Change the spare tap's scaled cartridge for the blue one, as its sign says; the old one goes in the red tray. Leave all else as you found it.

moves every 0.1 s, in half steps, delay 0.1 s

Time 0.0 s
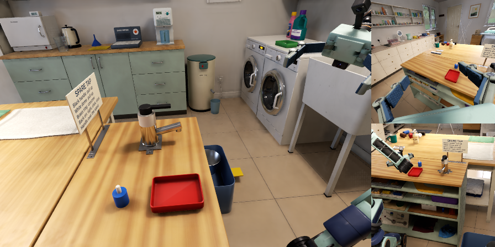C530 R566534349423526442437482576138e638459326

hold
B501498500
B505493500
B509486500
B514480500
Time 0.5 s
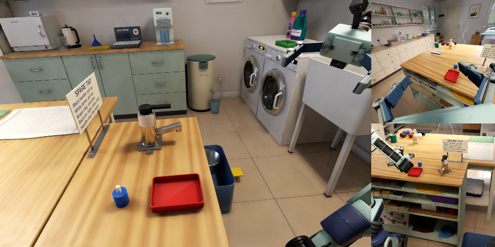C530 R564534351423526442437482576138e637459327

B517474500
B520470500
B522467500
B523466499
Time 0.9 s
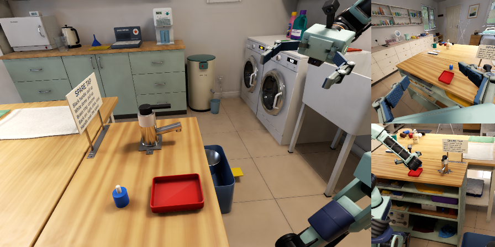C530 R554534360423526442437482576138e628459335

B523466499
B522468500
B519471500
B516476500
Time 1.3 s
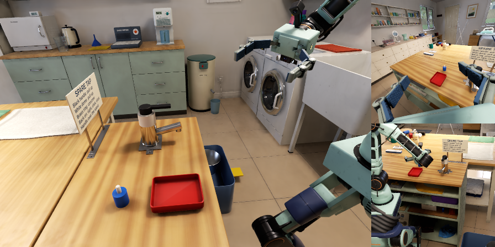C530 R539534373423526442437482576138e612459350

B513481500
B508488500
B504494500
hold
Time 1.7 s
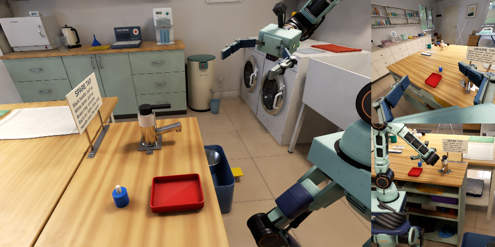C530 R534534378423526442437482576138e606459355

hold
hold
hold
hold
R474508512503506492460
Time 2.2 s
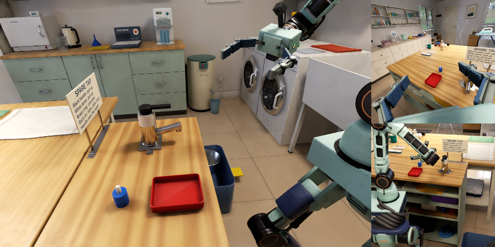C530 R534534378423526442437482576138e606459354

R446518525504512483460
R425526532505516477460
R414530538506518473460
R409530542507520471460
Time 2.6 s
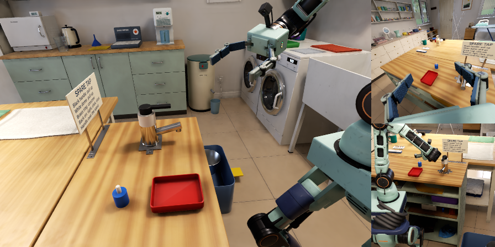C530 R522538383422538450442488580110e604459355

R409530542508522472468
R409530542508522472500
R406530542508522472500
R408530543508524472500
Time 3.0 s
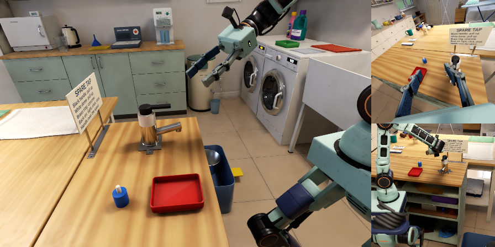C530 R505543391425554461451495587070e600460359

R409528542508524472500
R410528540507522474500
R417526537506520475500
R437520528507516481500
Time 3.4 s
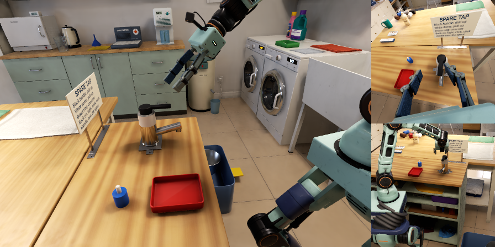C530 R484550401434572476466500594070e588464368

R457514520506510487500
R481506511503506495500e488508511
R494502506
hold
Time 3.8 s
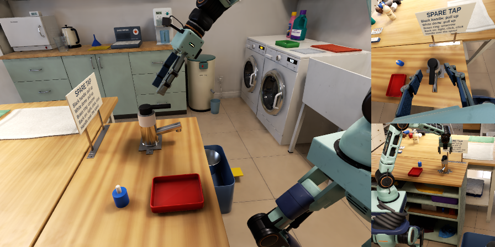C530 R476553405440577481471501596070e583466370

hold
hold
hold
R484520492
R466540486
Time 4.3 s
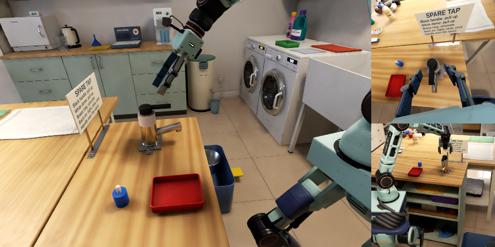C530 R476552405439577482472500596070e584466370

R456552479
R460548481
R466540486
R475532491
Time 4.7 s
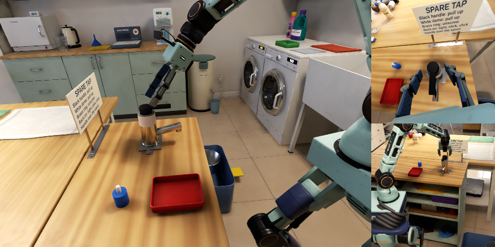C530 R468562401439577482472500596070e577470374

R481524493
R485520493
R492512497
R497504501
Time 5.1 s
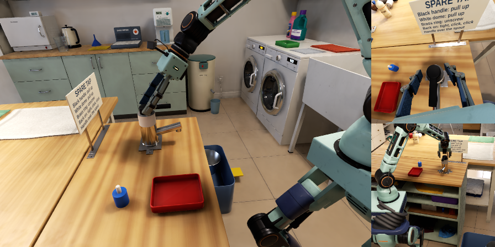C530 R463568400439577482472500596070e573472376

hold
R500500500500500500460
R500500500500500500460
R500500500500500500460
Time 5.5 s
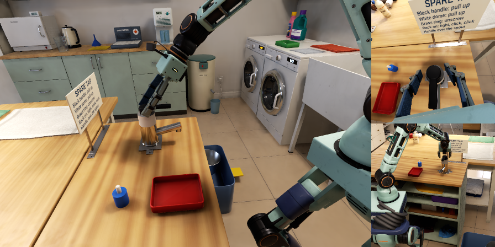C530 R463568400439577482472500596067e572473376

R500500500500500500460
R502500501500500500460
R500500500500500500490
R500500500500500500490
